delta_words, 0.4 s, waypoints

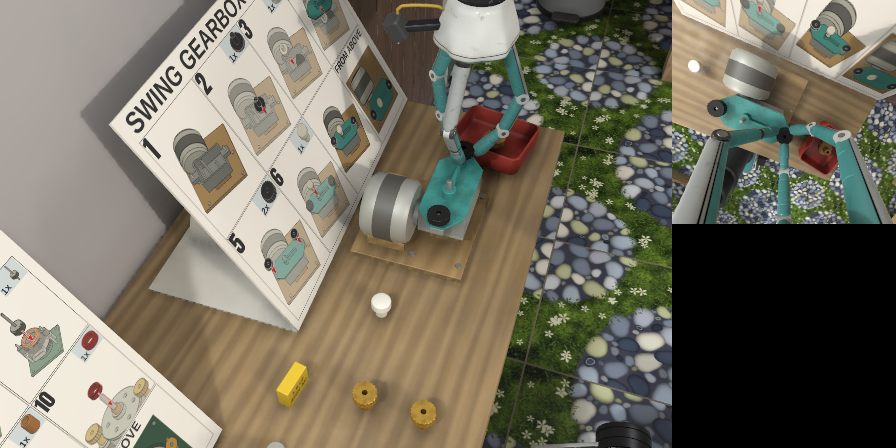R 116 560 609, 0 100 0, 47 0 88, 18, tips 0 -15 199, 14 8 199, -13 8 199. Camera 648, -5 75 66, 100 6 0

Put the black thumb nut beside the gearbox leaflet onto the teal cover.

R right 1 away 1 cw 59 close 14t501517495i474487489m522490491
